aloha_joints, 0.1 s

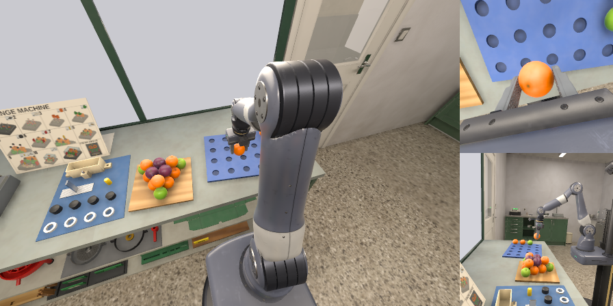R joints 7 27 94 0 54 -7, 489 -56 155, 9 -1 -100, -1 -100 1, 53. Torso joints 530. Base. Camera 16 131 703, 63 -19 -75, -29 -96 0
[0.130, 0.466, 1.639, 0.001, 0.941, -0.120, 0.48, 0.530, 0.000, 0.000, 0.000]

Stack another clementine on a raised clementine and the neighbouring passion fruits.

[0.013, 0.475, 1.605, 0.006, 0.973, -0.049, 0.45, 0.530, 0.000, 0.000, 0.000]
